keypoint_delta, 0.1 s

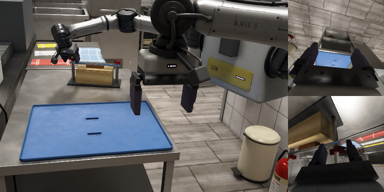R -342 435 1476, 15 83 54, -96 1 27, 56. L 49 236 527, -2 100 1, -96 -1 -26, 94. Base. Camera 1415, 2 39 92, 100 -6 0

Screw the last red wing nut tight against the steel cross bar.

R507487521489521466489521465 L500500500 B500500500
